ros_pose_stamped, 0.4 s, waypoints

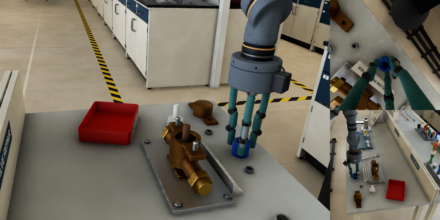R 469 89 28, 0 0 -100, -100 -1 0, 39. Camera 837 646 396, -28 -86 -42, -96 29 6
pose: {position: {x: 0.4692, y: 0.0894, z: 0.0282}, orientation: {x: 0.711, y: -0.703, z: 0.000, w: 0.001}}
gripper: {position: 0.0387}

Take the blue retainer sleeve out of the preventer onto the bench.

pose: {position: {x: 0.4691, y: 0.0894, z: 0.0282}, orientation: {x: 0.711, y: -0.703, z: 0.000, w: 0.001}}
gripper: {position: 0.0519}
